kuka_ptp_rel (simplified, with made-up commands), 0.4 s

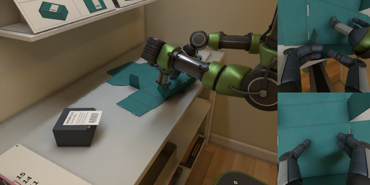R joints -22 -2 91 28 -52 93, 538 -29 802, 51 -8 -86, -6 -100 6, 73, tips 0 -46 145, 12 45 147, -12 43 146. L joints 0 -6 104 60 -88 87, 455 78 860, 18 -34 -92, -6 -94 33, 10, tips 0 16 130, 12 -10 128, -12 -13 130. Torso joints 672. Base. Camera -5 747 1289, 59 -62 -51, -74 -67 -4

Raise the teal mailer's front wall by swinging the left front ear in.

R: PTP_REL {A1 0.01, A2 -0.05, A3 0.10, A4 0.00, A5 -0.02, A6 0.01}
R: GRIP(75.5)
L: PTP_REL {A1 -0.14, A2 3.39, A3 -4.40, A4 0.01, A5 0.42, A6 -0.21}
L: GRIP(17.3)
L: SET_index({index_x 0.0, index_y -3.0, index_z 1.8})
L: SET_middle({middle_x 0.0, middle_y -1.2, middle_z 0.6})
